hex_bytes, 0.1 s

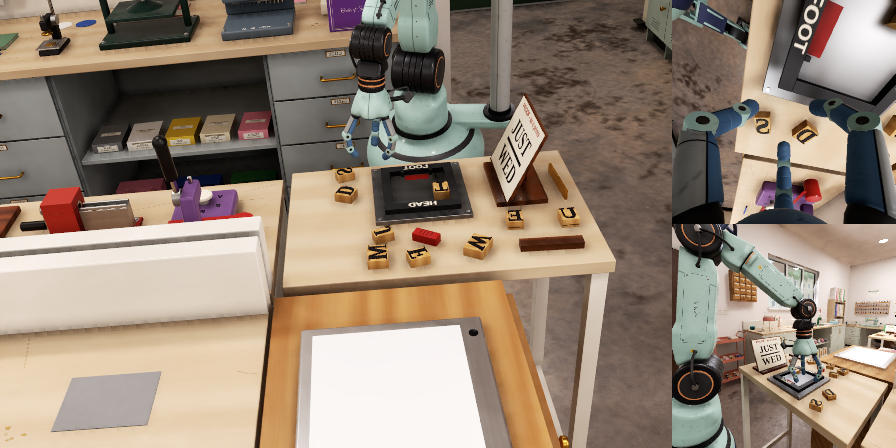R 2 817 1525, -7 100 -3, -20 -4 -98, 65, tips 0 -40 147, 35 20 146, -35 20 147. Base. Camera 904, -6 55 83, 100 10 0

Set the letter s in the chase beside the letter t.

74F7988429497DA66D8B1800800800800800800800800800800800800
